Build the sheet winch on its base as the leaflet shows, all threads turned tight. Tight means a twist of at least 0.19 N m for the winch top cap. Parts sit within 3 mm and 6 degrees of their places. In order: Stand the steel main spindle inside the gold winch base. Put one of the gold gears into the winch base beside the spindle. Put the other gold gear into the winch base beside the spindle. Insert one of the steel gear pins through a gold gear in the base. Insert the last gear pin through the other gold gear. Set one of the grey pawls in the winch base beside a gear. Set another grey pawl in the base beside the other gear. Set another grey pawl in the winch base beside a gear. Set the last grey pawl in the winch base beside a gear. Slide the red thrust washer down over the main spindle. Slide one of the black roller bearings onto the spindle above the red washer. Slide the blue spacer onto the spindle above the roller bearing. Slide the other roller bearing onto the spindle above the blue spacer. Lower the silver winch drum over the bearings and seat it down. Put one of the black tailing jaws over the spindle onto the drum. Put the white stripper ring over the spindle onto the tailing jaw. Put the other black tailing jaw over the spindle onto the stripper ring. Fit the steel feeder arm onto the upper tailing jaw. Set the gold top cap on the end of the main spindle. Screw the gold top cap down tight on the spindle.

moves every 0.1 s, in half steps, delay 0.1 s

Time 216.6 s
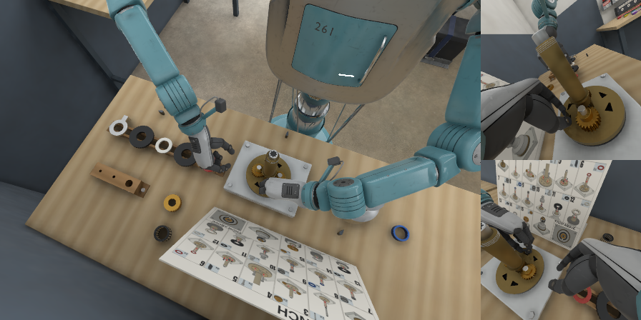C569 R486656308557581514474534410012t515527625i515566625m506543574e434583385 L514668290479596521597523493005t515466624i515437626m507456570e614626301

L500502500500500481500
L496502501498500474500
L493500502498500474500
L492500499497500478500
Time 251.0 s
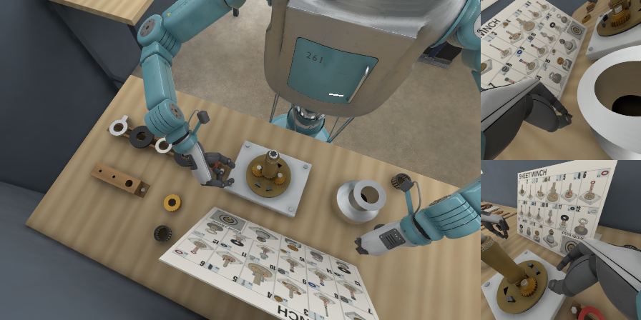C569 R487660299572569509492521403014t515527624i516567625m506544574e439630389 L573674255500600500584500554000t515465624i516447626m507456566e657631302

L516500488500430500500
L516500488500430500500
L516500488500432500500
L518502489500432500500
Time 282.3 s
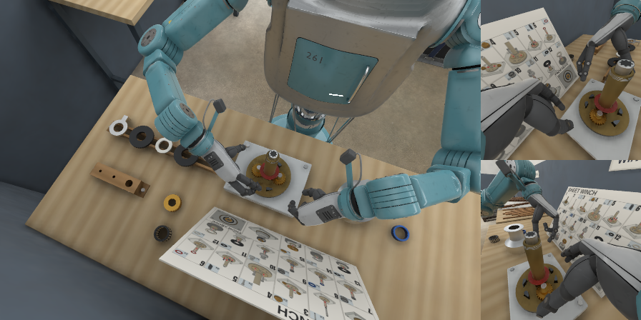C569 R500652300557579521529505404096t515488623i522606624m504604625e441629379 L531653279485587547577480561014t515474625i516433626m506456574e620637292

hold
R482504496499510502500t500510501i500495501m500494500
R463508490497520503500t500515501i500489501m500489500
R438514484496536505500t500515501i500488501m500488500
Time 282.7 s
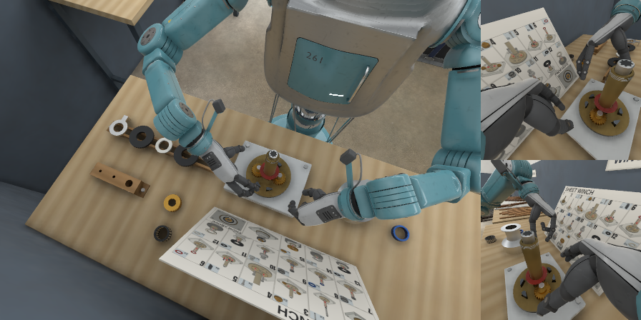C569 R498652299557580520527505404096t515490623i522605625m504605625e441629380 L531653279485587547577480561014t515474625i516433626m506456574e620637292

R419518478497548510500t500512500i500488500m500488500
R400522472496560511500t500506500i500488500m500488500
R389526466498564512500t500507500i500490500m500490500
R386528457498562512500i500495500m500495500
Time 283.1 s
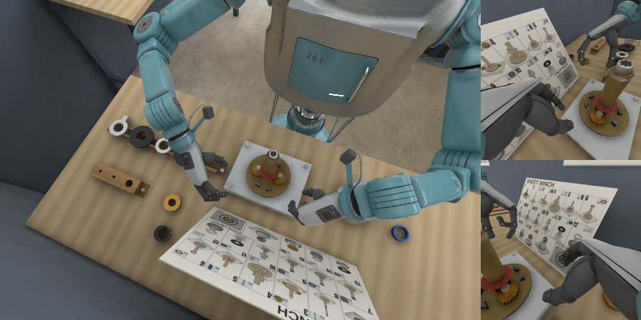C569 R479657293554584496488503401065t515507624i521586625m504587625e437627388 L531653279485587547577480561014t515474625i516433626m506456574e620637292

R385528446498558512500i500499500m501500500
R389530432501546511500t500505500i500498500m500499500
R396528424501534509500t500501500i500499500m500499500
R409528418501522504500t500503500i500497500m500498500
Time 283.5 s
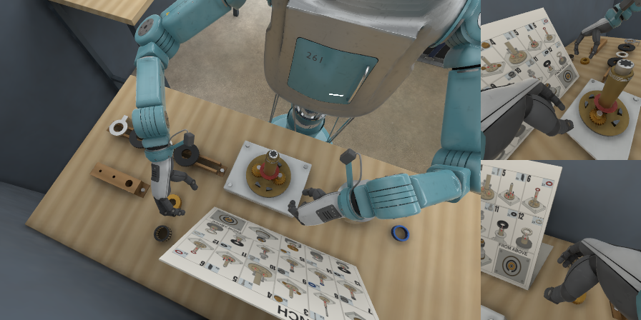C569 R455663280543587478452501412056t515512624i521583625m504584625e438628387 L531653280485587547577480561014t515474625i516433626m506456574e620637292

R423526420499512502500t500498500i499500500m500499500
R442522433i500501500
R460518449i500501500
R478520470
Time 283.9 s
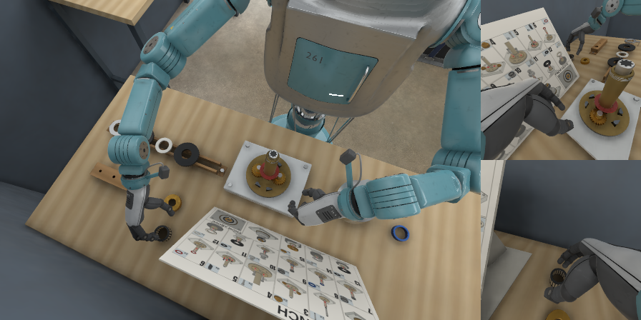C569 R441667266540588474446501416056t515512624i521582625m504583625e444628372 L531653279486587547577480561014t515474625i516433626m506456574e620637292

R492522487
R499516497
hold
hold
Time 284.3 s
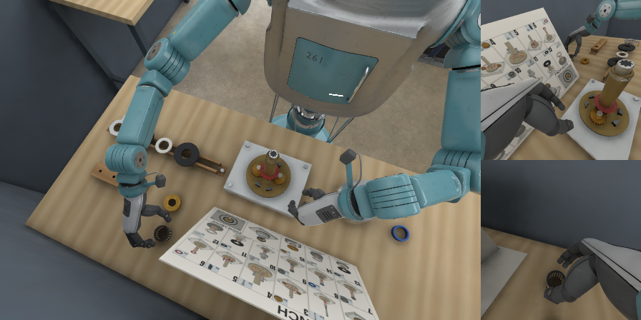C569 R438671262540588474446500416057t515511624i521583625m504583625e447629367 L531653279485587547577480561014t515474625i516433626m506456574e620637292

hold
hold
R496514494
R493530489
R494536492
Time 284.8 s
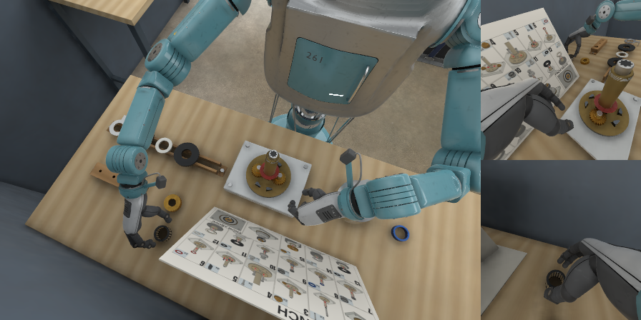C569 R438673262540588474446500416057t515511624i521583625m504583625e447629366 L531653280485587547577480561014t515474625i516433626m506456574e620637292

R497532497
R498520499
R500508500501500503500
hold
